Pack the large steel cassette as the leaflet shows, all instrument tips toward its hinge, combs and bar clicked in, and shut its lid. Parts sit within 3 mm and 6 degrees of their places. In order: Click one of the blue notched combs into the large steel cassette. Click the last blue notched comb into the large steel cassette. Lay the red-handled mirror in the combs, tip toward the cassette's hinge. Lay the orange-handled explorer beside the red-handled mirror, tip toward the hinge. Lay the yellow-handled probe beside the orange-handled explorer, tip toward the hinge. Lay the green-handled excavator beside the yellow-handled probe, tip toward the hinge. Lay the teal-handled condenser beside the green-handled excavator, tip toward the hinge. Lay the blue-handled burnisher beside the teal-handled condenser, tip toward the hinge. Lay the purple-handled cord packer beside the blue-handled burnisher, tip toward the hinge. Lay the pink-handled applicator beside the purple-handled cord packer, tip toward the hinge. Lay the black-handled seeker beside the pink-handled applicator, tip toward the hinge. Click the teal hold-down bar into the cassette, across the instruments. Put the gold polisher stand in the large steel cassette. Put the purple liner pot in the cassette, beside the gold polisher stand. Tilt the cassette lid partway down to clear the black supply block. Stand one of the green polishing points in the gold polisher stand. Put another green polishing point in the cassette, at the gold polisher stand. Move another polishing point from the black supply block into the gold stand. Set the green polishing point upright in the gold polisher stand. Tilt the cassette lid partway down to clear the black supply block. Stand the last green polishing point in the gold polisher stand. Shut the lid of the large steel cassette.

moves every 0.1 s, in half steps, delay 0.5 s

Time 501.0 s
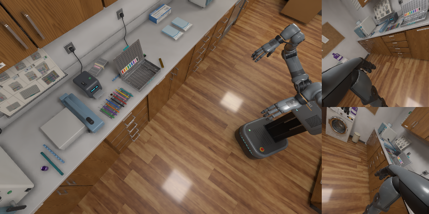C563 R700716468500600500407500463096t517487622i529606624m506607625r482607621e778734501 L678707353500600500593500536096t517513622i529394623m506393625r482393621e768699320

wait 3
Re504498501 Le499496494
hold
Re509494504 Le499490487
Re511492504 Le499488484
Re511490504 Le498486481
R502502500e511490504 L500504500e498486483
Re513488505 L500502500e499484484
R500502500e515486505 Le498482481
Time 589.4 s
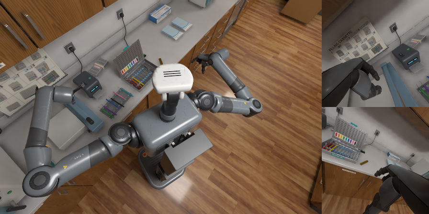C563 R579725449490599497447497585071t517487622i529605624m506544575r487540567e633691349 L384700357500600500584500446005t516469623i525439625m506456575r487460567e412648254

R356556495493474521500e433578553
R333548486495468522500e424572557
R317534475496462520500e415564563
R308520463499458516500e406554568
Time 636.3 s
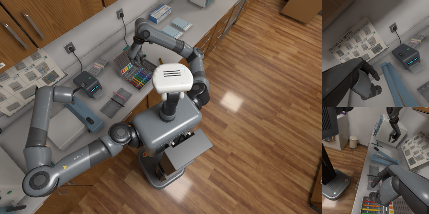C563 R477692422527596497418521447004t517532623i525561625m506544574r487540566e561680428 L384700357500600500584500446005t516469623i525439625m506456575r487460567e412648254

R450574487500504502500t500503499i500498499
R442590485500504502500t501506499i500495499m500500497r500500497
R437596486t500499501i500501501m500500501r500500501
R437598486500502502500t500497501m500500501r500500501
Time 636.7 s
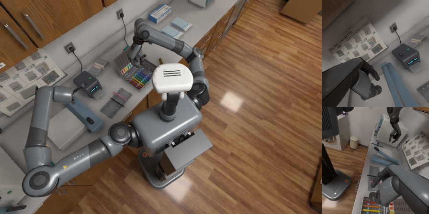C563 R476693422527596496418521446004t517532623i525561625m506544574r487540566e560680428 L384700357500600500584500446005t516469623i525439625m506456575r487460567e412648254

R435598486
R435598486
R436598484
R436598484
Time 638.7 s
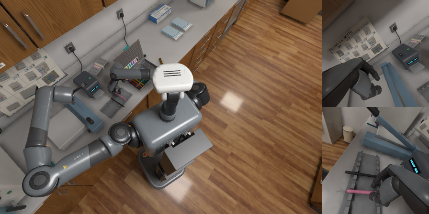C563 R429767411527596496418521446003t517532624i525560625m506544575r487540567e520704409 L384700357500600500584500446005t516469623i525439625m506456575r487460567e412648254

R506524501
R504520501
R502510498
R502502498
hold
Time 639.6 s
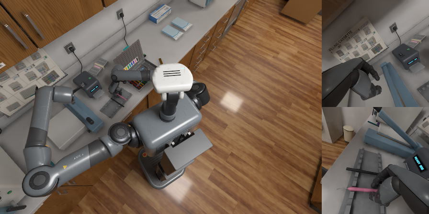C563 R430772411527596496418521446003t517532624i525560625m506544575r487540567e520706408 L384700357500600500584500446005t516469623i525439625m506456575r487460567e412648254

Rt500504499i499495498m500500499r500500499
Rt501508497i499491496m500500497r500500497
Rt501509497
Rt501510497i499491497m500500497r500500497
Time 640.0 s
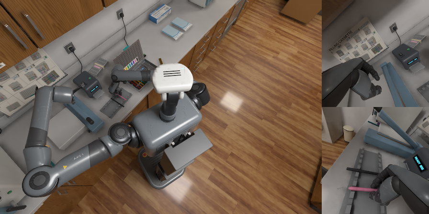C563 R430772411527596496418521446000t517535624i524557626m506544575r487540567e520706408 L384700357500600500584500446005t516469623i525439625m506456575r487460567e412648254

Rm500500497r500500497
Rm500500497r500500497
Rt502509498m500500497r500500497
R500498500
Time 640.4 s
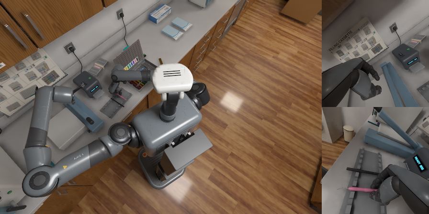C563 R430772411527596496418521446000t516535624i524555625m506544573r487540565e520706408 L384700357500600500584500446005t516469623i525439625m506456575r487460567e412648254

R496486501m500500497r500501497
R493470503500504498500e498482510
R491458512501520496500
R495454525503536495500m500500497r500501498
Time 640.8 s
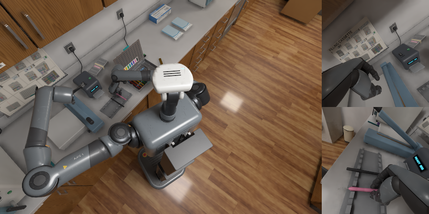C563 R430772411527596496418521446000t516536623i524556625m506544569r487541561e520706408 L384700357500600500584500446005t516469623i525439625m506456575r487460567e412648254

R505460536504548493500
R516470540502554492500
R524480542502556492500
R528484543502558492500
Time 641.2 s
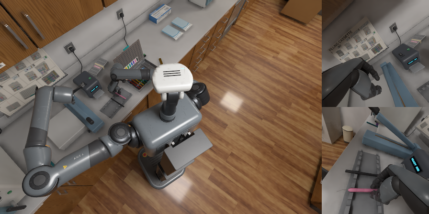C563 R429768412528596495417522449000t516536624i524556625m506544566r487541558e520704409 L384700357500600500584500446005t516469623i525439625m506456575r487460567e412648254

R530488543499558494500
R530490543499558496500
R532494542499558496500
R534494542499558496500e540502513
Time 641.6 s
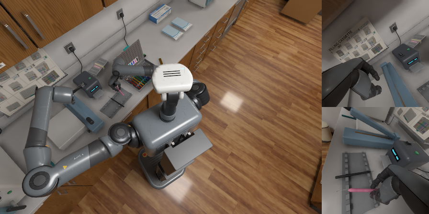C563 R431760419530594486405527482000t516536624i524556625m506544564r486542556e525702413 L384700357500600500584500446005t516469623i525439625m506456575r487460567e412648254

R534496542499558496500
R536496543498558498500
R539498539498558498500
R539498539498558498500
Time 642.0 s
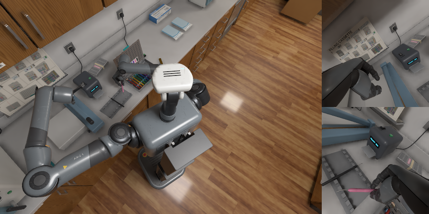C563 R437757429525593473408532524000t516536624i524556625m506544564r486542556e534704417 L384700357500600500584500446005t516469623i525439625m506456575r487460567e412648254

R539500539498558500500
R541502539498558500500
R541502538500558500500
R539504535502558500500e529508498
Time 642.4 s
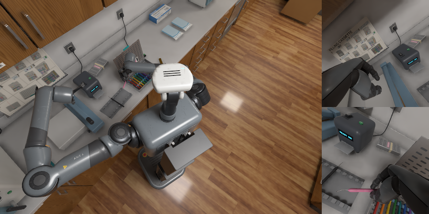C563 R445756438513592464428534561000t516536624i524556625m506544564r486542556e543705419 L384700357500600500584500446005t516469623i525439625m506456575r487460567e412648254

R541504536502558500500
R540504533502558500500
R542506534502558498500
R542506534502558498500t503509497i499490496m500501500r500501500
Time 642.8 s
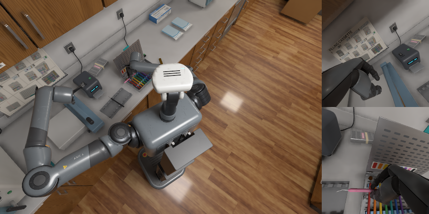C563 R453756446497592460461536585000t516536624i524556625m506544564r486542556e551708419 L384700357500600500584500446005t516469623i525439625m506456575r487460567e412648254

R542508532505558497500
R542508532505558497500
R541510529505556497500e499508494
R541514529505556495500e495506495
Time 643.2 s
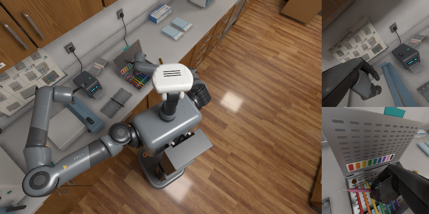C563 R461757454480592467502534594000t516536624i524556625m506544564r486542556e557710418 L384700357500600500584500446005t516469623i525439625m506456575r487460567e412648254

R539516527506556493500e489508494
R538518525506556493500e485510493
R535518520506550493500
R530520515506540493500
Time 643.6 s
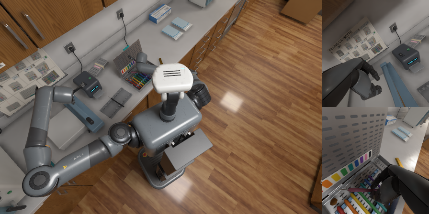C563 R470759462469593481542532585000t516536624i524555625m506545563r486543556e559713416 L384700357500600500584500446005t516469623i525439625m506456575r487460567e412648254

R521520507503526495500
R512518501501514496500
R504510499500506498500
hold
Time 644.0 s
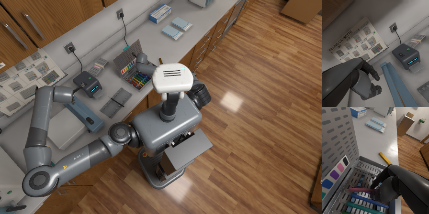C563 R479763468468595497575526561000t516536624i524555625m506545563r486543556e557715414 L384700357500600500584500446005t516469623i525439625m506456575r487460567e412648254

hold
hold
hold
R500506500502504498500
